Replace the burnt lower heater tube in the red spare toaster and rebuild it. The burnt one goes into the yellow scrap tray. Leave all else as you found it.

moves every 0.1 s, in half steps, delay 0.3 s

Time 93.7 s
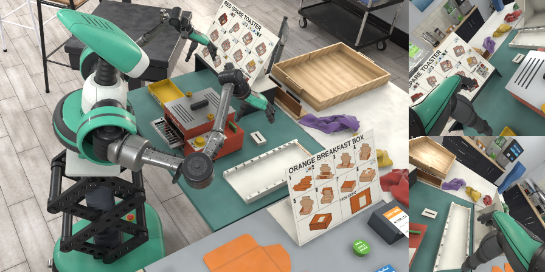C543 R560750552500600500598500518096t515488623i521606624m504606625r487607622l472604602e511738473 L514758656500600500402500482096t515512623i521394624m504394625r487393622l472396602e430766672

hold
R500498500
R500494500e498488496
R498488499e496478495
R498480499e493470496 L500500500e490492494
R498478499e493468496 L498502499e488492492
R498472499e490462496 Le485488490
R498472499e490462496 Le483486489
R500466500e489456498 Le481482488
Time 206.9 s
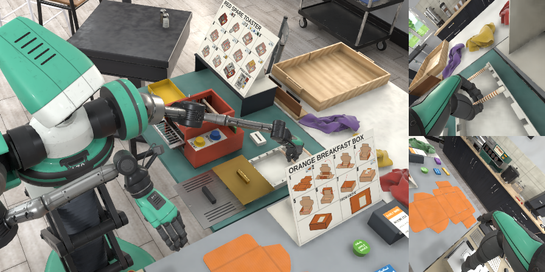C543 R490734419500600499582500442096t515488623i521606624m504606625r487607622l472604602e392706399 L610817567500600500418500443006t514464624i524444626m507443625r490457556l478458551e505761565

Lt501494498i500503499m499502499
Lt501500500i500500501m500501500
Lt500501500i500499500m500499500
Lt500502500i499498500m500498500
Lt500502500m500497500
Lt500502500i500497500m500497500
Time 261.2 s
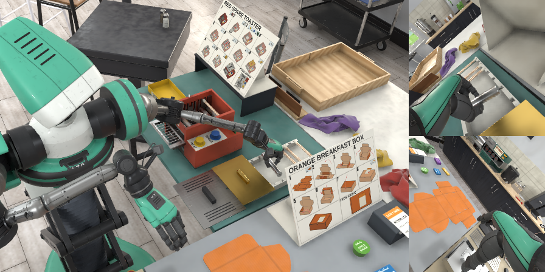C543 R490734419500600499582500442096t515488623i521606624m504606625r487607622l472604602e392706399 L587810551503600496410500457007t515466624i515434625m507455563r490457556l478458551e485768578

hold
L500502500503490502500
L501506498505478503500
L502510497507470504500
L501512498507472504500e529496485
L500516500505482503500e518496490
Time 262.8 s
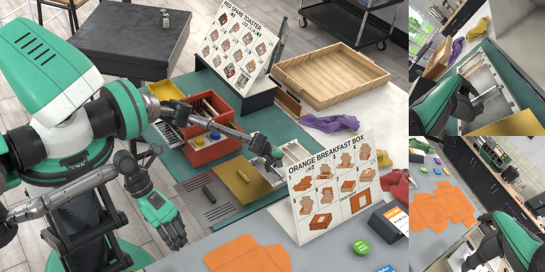C543 R490734419500600499582500442096t515488623i521606624m504606625r487607622l472604602e392706399 L587817552495600508421501439007t516466624i515434625m507455563r490457556l478458551e493767573

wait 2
Lt502488497i502513497
Lt500501500i500501500
Li500499500
Lt500502500i500499500
Lt500502500i500499500
Lt500503500i500498500
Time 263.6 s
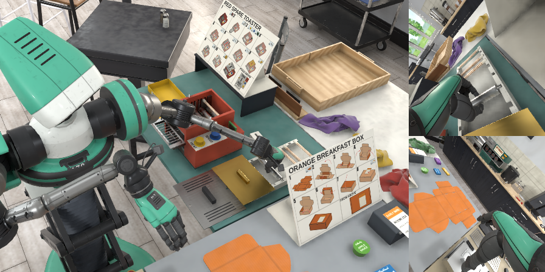C543 R490734419500600499582500442096t515488623i521606624m504606625r487607622l472604602e392707399 L587818551493599511421501439008t515466624i515432626m507455563r490457556l478458551e495766572

Li500498499
hold
hold
Lt500503500i500501500m500501503r500501502l500501501
Lt500504500i500502500m500501506r500503503l501502505
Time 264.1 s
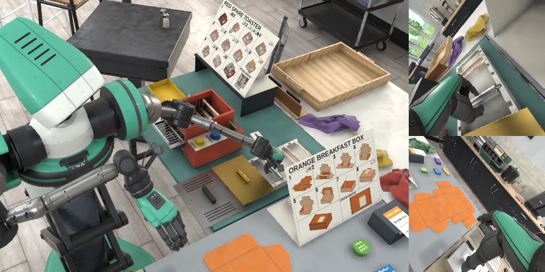C543 R490734419500600499582500442096t515488623i521606624m504606625r487607622l472604602e392707399 L587818551493599511421501439013t515470624i514429626m507455563r490457556l478458551e495766572

Lr500502506l500501503
Lm499500505
Lm499500502l500500502
Li501502501m500500502r500500502
L500498500
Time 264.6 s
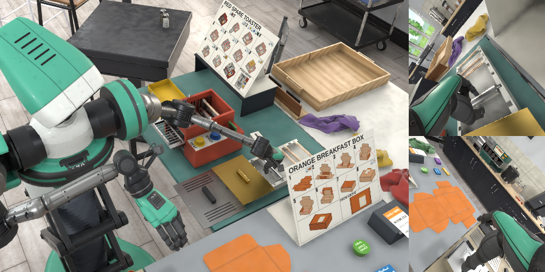C543 R490734419500600499582500442096t515488623i521606624m504606625r487607622l472604602e392707399 L587818551493599511421501439016t514474624i514429625m507456568r490460560l478460554e495766572

L500488500
L499476502l501501501
L500468500i500502499
L500468500i500500499m500500501r500500501
L500478500t501501501m500500502r500500502l500500502
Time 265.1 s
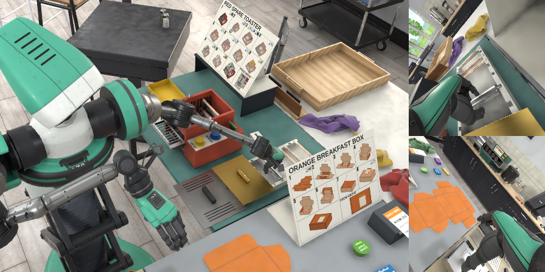C543 R490734419500600499582500442096t515488623i521606624m504606625r487607622l472604602e392707399 L587818551493599511421501439016t514474624i515430626m507456571r490460563l478460556e495766572

hold
Lm499500502
Lr500500501
hold
Lt500501500i500498501m500500501
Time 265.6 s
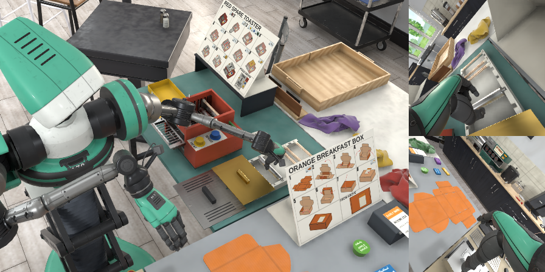C543 R490734419500600499582500442096t515488623i521606624m504606625r487607622l472604602e392707399 L587812551493599511421501439017t515475624i515431625m507456573r490460565l478461559e495765573

Lt500509501i501489502m500499512
Lt500522501i501477501m499490532
Lt500531500i504474500m499460547
Lt500528497i504478498m499442537l501500501
Li507486497m501455517
Lm502472502
hold
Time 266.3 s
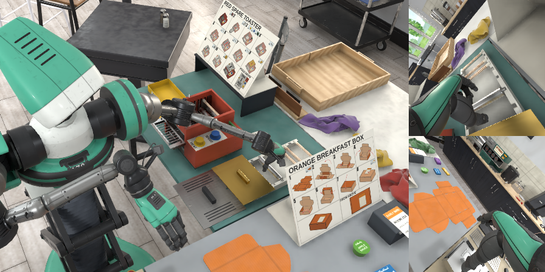C543 R490734419500600499582500442096t515488623i521606624m504606625r487607622l472604602e392707399 L587812551493599511421501439054t515495626i517408627m505445608r490460566l478461559e495765573

hold
hold
Li500496499
L500496500t500492502i500500499m500502500
L500478500t500486502i500506500m500508500
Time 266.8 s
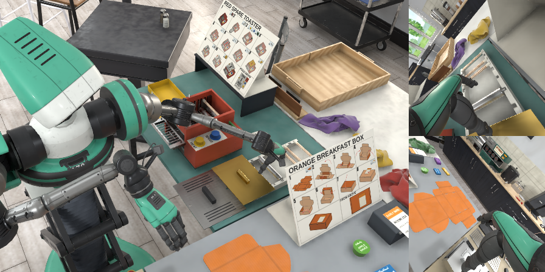C543 R490734419500600499582500442096t515488623i521606624m504606625r487607622l472604602e392707399 L587812551493599511421501439096t515512623i524398625m507394625r490460566l479461560e495765573

L500460500t500484501i500513500m500512500
L498464499t500488500i500513500m500512500
Lt500490500i500512500m500512500
L500496500t500488500i500513500m500512500
Lt500485500i500513500m500512500
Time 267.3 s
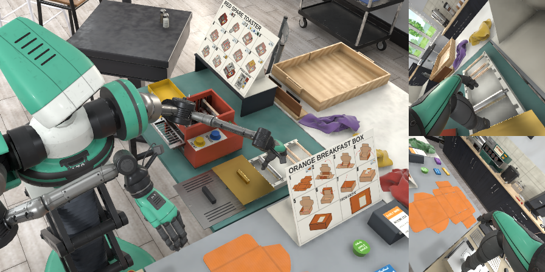C543 R490734419500600499582500442096t515488623i521606624m504606625r487607622l472604602e392707399 L587807551493599511421501439077t515497625i524407625m507403625r490460566l479461560e495765573

Lt500488500i500512500m500512500
Lt500491500i500511500m500512500
R499494502 L500500500t500498500i500505500m500511500e500490504
R499484502e497480505 L500502500t500498500i500504500m500505500e500484504
R499474502e493468507 Li500501500m500501500e499478502
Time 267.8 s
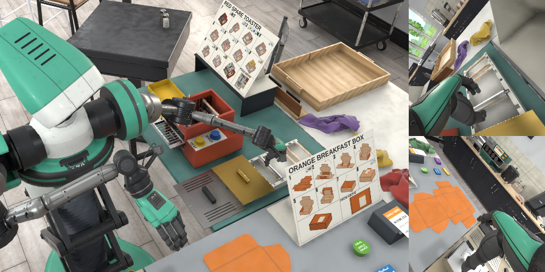C543 R490734419500600499582500442096t515488623i521606624m504606625r487607622l472604602e392707399 L587806551493599511421501439040t515479625i524426625m507422625r490460566l479461560e496764573

R499468502e493460507 Lt500491498i499505499m500503499r500500499l500500499e497476498
R497464501e492456509 Lt500499500i500501500m500501500r499500500l500501500e497470498
R498462499e494454510 Lt501491498i500504499m500505499r500500499l500500499e495468497
R500462500e494456510 Lt500502501i501498501m500500501r500500501l500500501e496468495
R500464500e495458508 L498500499e496470495
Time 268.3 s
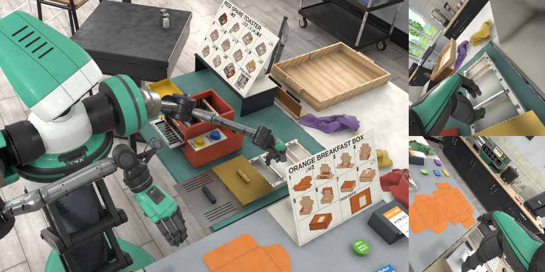C543 R490729420500600499582500442096t515488623i521606624m504606625r487607622l472604602e392701401 L587806551493599511421501439026t515473624i523433625m507431625r490460566l479461559e496760573

R500472500e496464507 Le498476496
R499478497e497474505 L500498500i500499500e498482496
R501486498e498484503 Lt500501500r500500499l500500499e498488499
R501494498e499492502
hold
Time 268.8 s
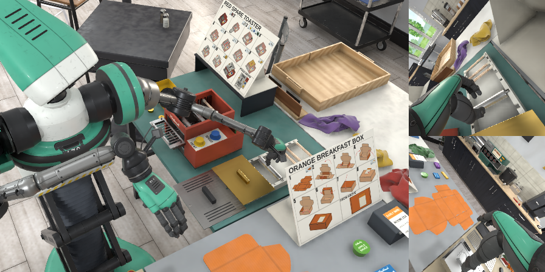C543 R489720419500600499582500442096t515488623i521606624m504606625r487607622l472604602e390690403 L587806552493599511421501439027t515474625i524432626m507432626r490460567l479461560e495753572

hold
hold
hold
L500454500
L499412502
L495400504
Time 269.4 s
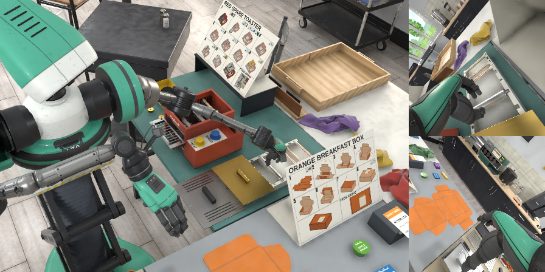C543 R490719419500600499582500442096t515488623i521606624m504606625r487607622l472604602e390688403 L587806551493599511421501439028t515475625i524432626m507431626r490460566l478461559e495751572

L488420507
L478444512499500502500
L467460519496502502500
L446474532494502506500
L427476544491502506500e432516535
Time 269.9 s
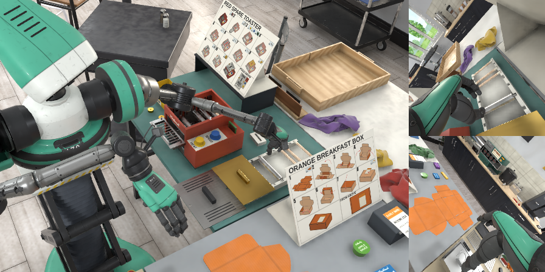C543 R490719419500600499582500442096t515488623i521606624m504606625r487607622l472604602e390688403 L586790552493599511421501439028t515475625i524432626m507431626r490460566l478461559e495748575

L412478553491502506500e417518537
L404478557491502506500e410518533
L402482556490502508500e407518526
L402482556490502508500
L403480555490502508500
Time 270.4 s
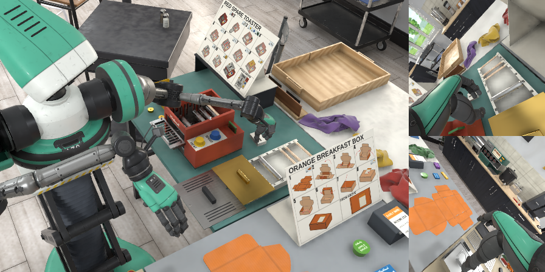C543 R490719419500600499582500442096t515488623i521606624m504606625r487607622l472604602e390688403 L572782560490599506420496441028t515475625i524432626m507431626r490460566l478461559e482751582

L402480556490502508500
L402480556489502510500
L402482556489502510500
L405482556489502510500e415494500
L405484556487504509500
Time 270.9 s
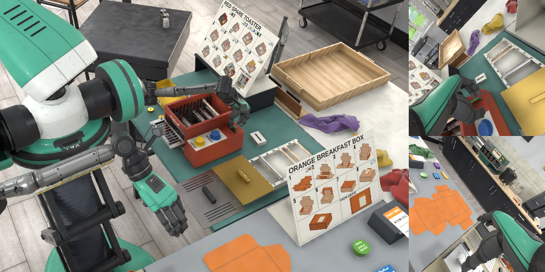C543 R490719419500600499582500442096t515488623i521606624m504606625r487607622l472604602e390688403 L547777574485599498419487443028t515475625i524432626m507431626r490460566l478461559e458755587

L402492556488504507500
L402504556491502506500
L407516552491502506500
L418522547491502506500e443516456
L442522534494500506500e471528456
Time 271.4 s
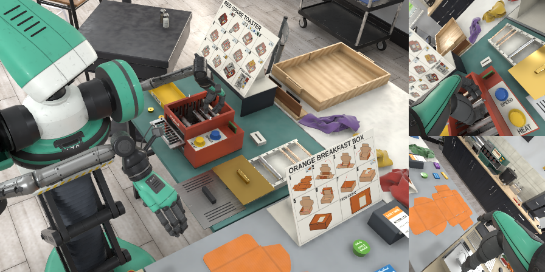C543 R490719419500600499582500442096t515488623i521606624m504606625r487607622l472604602e390688403 L523773588478597489419476447028t515475625i524432626m507431626r490460566l478461559e435755585

L469524518e492528464
L488532507499500502500e502528468
L496542502499502502500e508536462
L497552501e515544450
L500554500e518544445
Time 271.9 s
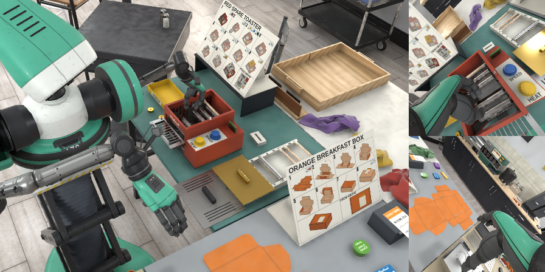C543 R490719419500600499582500442096t515488623i521606624m504606625r487607622l472604602e390688403 L505778598475595484420470449028t515475625i524432626m507431626r490460566l478461559e423759575

L501538498e513530461
hold
hold
hold
L499520502e503512481
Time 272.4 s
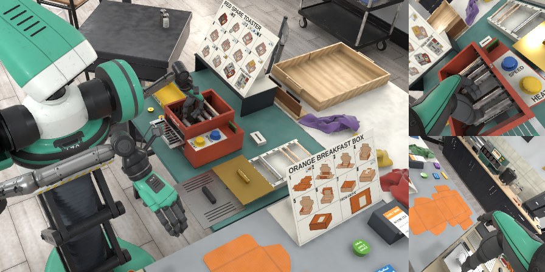C543 R490719419500600499582500442096t515488623i521606624m504606625r487607622l472604602e390688403 L504789599474595483419469450028t515475625i524432626m507431626r490460566l478461559e426768564

L497540501e509524460
L498550499e514530452
L500546500e515526455
L500536500e514520464
L498526499e509514470
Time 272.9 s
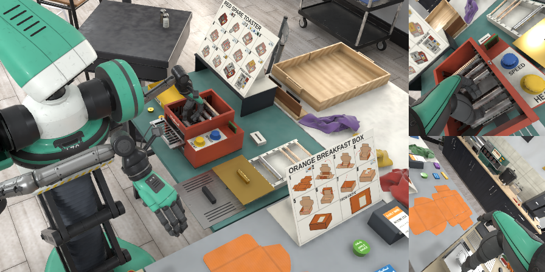C543 R490719419500600499582500442096t515488623i521606624m504606625r487607622l472604602e390688403 L504794599474595483419469450028t515475625i524432626m507431626r490460566l478461559e427770561

L498516499e508510477
L498512499e509508482
Lm500500499e506506487
Lt500503500
Lt499504501
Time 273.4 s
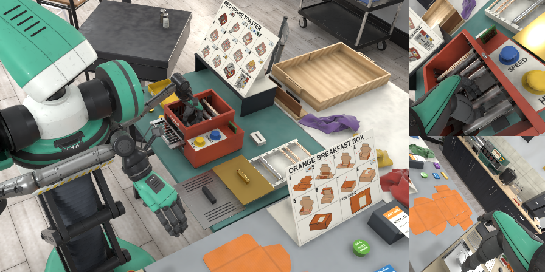C543 R490719419500600499582500442096t515488623i521606624m504606625r487607622l472604602e390688403 L504802599474595483420469449026t515472624i524432626m507431626r490460566l478461559e430775552

Lt500500501i500503500m500503500
Lt500498501i500506500m500504501
Lt500497500m500504500
Lt499500500i500501500m500501500
Lt500491497i499505498m500504498r500500499
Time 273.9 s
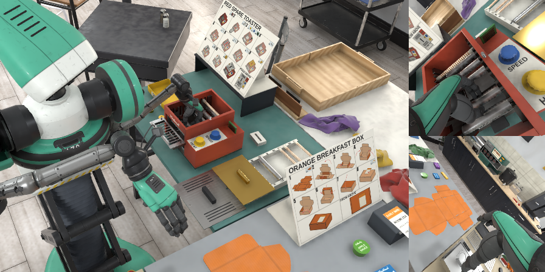C543 R490719419500600499582500442096t515488623i521606624m504606625r487607622l472604602e390688403 L504802599474595483420469449023t515471624i524433626m507433625r490460566l478461559e431776551

Lt502481494i498509497m499508497r500500497l501500497
Lt503475491i498513496m499512495
Lr500500497
Li498513496r500500497l501500498
Ll501500498
Lr500500497l500500498
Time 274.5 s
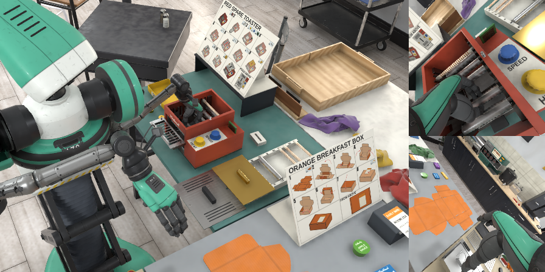C543 R490719419500600499582500442096t515488623i521606624m504606625r487607622l472604602e390688403 L504802599474595483420469449018t515469624i524435625m506435625r490460563l479461557e431776551

Ll500500498
Lr500499497l500500498e514508485
L502498501e541520462
Lt502476491l500499498e564528444
Le576526437
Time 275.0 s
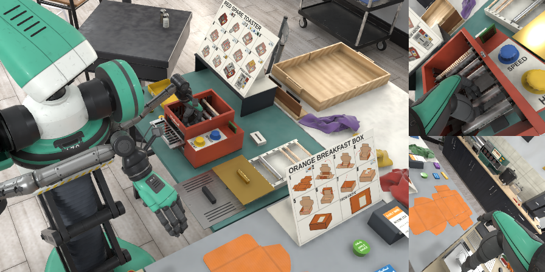C543 R490719419500600499582500442096t515488623i521606624m504606625r487607622l472604602e390688403 L504802599474595483419469450018t515468624i523436625m506435625r490460559l479461554e431776551

Lr499499499e580520437
Le583512441
L502498501r500499499l500499499e586506443
Le588498447
L502498501503502499500e590490448
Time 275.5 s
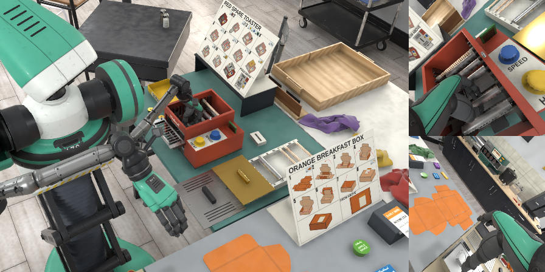C543 R490719419500600499582500442096t515488623i521606624m504606625r487607622l472604602e390688403 L504802599474595483420469449018t515469624i523436625m506436625r490459557l479460552e445781538

Lr500498499l500499500e591482454
L503498502e593474458
Le594466465
L503496502e593460469
Le593452474
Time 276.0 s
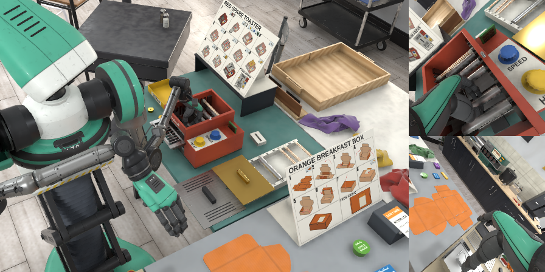C543 R490719419500600499582500442096t515488623i521606624m504606625r487607622l472604602e390688403 L503803599474595484419469450018t515469624i523436625m506436625r490458556l478459551e467780525

Le591446477
L503496502e589438483
Le586432488
Le581424495
Le577418502
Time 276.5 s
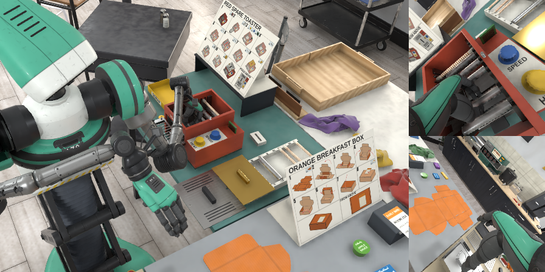C543 R490719419500600499582500442096t515488623i521606624m504606625r487607622l472604602e390688403 L503803598474595483419469450018t515469624i523436625m506436625r490457556l478458551e490769517

L504496505e571414507
Le565412513
Le559408519
L502486504505500496500e548416518
L501464503508500488500e527444506
